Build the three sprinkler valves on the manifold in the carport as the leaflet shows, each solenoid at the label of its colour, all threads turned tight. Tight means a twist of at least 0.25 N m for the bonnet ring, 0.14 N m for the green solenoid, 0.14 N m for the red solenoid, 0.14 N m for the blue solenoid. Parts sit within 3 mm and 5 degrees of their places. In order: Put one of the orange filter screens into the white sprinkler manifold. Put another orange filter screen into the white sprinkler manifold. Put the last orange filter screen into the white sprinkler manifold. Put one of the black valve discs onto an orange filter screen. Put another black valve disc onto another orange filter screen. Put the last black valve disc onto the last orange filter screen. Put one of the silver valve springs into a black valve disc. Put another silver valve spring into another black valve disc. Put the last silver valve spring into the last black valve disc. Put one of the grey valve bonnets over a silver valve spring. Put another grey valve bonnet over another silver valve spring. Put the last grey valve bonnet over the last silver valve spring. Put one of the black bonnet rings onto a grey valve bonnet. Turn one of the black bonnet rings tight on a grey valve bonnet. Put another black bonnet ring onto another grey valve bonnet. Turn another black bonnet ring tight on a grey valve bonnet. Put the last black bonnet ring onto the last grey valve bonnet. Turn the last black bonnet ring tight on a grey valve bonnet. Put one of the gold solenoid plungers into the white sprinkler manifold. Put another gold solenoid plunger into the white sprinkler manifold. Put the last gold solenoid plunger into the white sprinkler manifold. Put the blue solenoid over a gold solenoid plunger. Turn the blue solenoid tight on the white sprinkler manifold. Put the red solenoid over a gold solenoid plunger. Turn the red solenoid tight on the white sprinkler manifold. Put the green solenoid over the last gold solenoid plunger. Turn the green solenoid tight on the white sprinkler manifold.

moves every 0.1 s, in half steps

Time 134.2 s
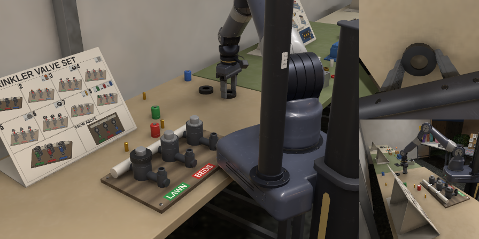C527 R537665621500600500438500422058e550547562

R501478494
R497460488500494500500
R488456464500470500500
R477462439500444500500
R470468424500430500500
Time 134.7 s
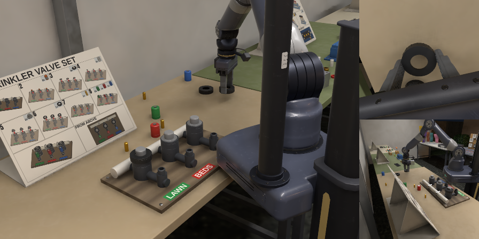C527 R534656611500600500463500407057e549538555

R469474418500426500500
R467476416500426500500
R467474416498426500500
R469474416498426500500
R469476416500426500500
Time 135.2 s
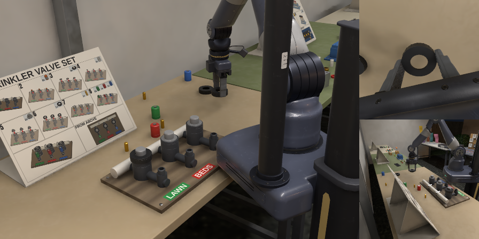C527 R526649588500600500533500405057e545525541

R467476416500426500500
R467476416498426500500
R469476416498426500500
R469474416500424500500
R467474416500424500500
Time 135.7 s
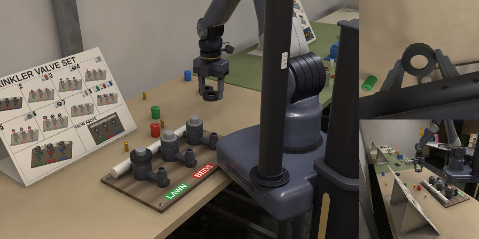C527 R517642565500600501587500450057e543516524

R469476416498426500500
R469476418498428500500
R467476416498426500500
R469478416500426502500
R469480418500426502500
